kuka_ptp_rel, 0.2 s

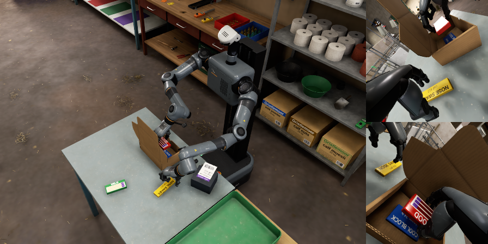R joints 72 19 -68 86 35 -88 69, 622 88 118, 2 -15 -99, 100 10 0, 50, tips 17 15 124, 27 82 125, 6 82 124, -14 43 57. L joints 54 46 -26 55 86 -74 -63, 716 338 76, 12 5 -99, -44 90 -1, 65, tips 17 -6 124, 27 -87 124, 6 -88 125, -13 -40 67. Torso joints 595. Base. Camera 1178 1164 1450, -39 -60 -70, -83 55 0

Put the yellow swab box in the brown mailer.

R: PTP_REL {A1 0.13, A2 -0.26, A3 -0.08, A4 -0.30, A5 0.02, A6 -0.01, A7 -0.01}
R: GRIP(35.0)
L: PTP_REL {A1 6.46, A2 -6.02, A3 -1.70, A4 -13.57, A5 -0.33, A6 0.71, A7 -7.43}
L: GRIP(64.4)
SET_base({forward -0.1, left 0.0, turn_left -0.05})
